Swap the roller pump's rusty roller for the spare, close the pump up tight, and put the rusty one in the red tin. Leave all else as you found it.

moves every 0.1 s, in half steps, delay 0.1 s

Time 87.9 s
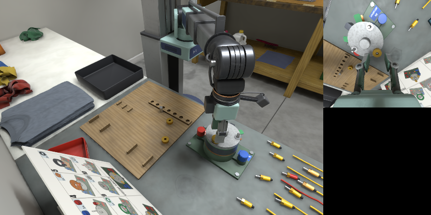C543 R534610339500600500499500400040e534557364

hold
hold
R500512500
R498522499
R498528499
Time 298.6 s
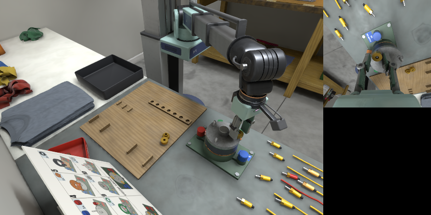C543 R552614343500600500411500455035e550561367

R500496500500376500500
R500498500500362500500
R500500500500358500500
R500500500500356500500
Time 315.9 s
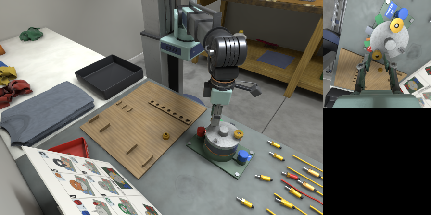C543 R536613357499600500490500400035e537560382

R500500500501356498500
R500502500500354500500
R500500500500354500500
R500500500500354500500
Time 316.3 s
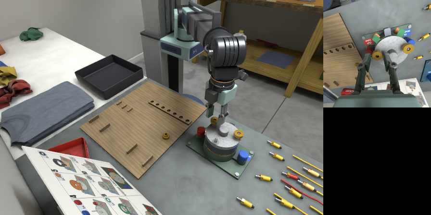C543 R536612357500600500567500426035e536560382

R500500500500356500500
R500500500500356500500
R500500500500356500500
R500500500500356500500
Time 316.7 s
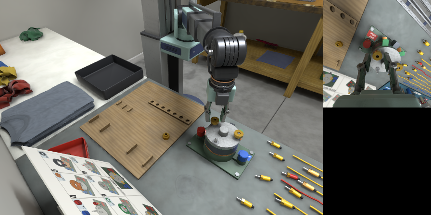C543 R536613357500600500599500510035e536560382

R500500500500356500500
R500500500500354500500
R500500500500354500500
R500500500500354500500
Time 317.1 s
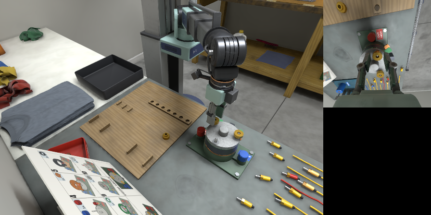C543 R536612357500600500567500574035e536560382

R500500500500356500500
R500500500500356500500
R500500500500356500500
R500500500500356500500
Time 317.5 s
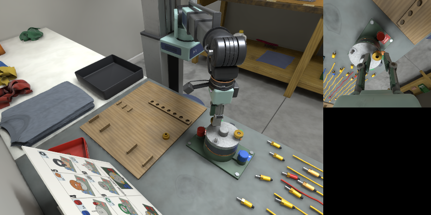C543 R536612357500600500490500599035e536560382

R500500500500356500500
R500502500500356500500
R500504500500362500500
R500508500500400500500
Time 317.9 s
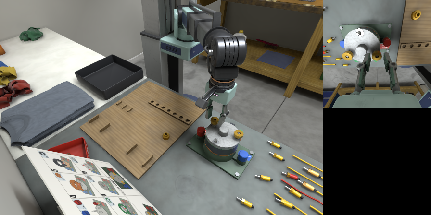C543 R536613357500600500420500560035e536560382

R500512500
hold
R500506500500496500500
hold
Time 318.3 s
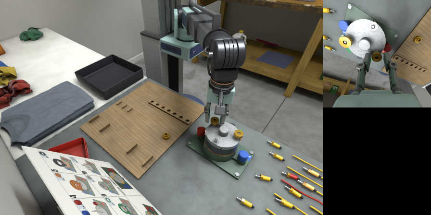C543 R536614357500600500402500520035e536562382

R500500500500500500483
hold
hold
hold
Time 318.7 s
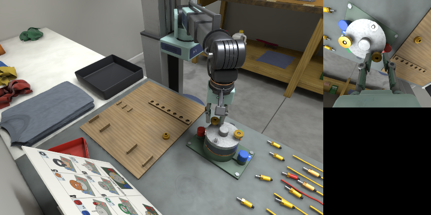C543 R537614357500600500402500520027e537562382

hold
hold
R499500502500546500500
R499500502500592500500
R499500502500630500500
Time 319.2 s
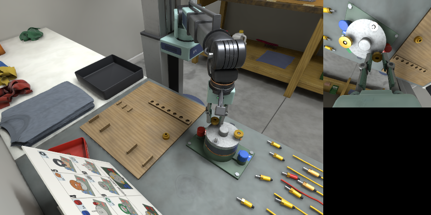C543 R537614357500600500403500524027e537562382

R499500502500642500500
R499500502500646500500
R500500500500646500500
R500500500500646500500
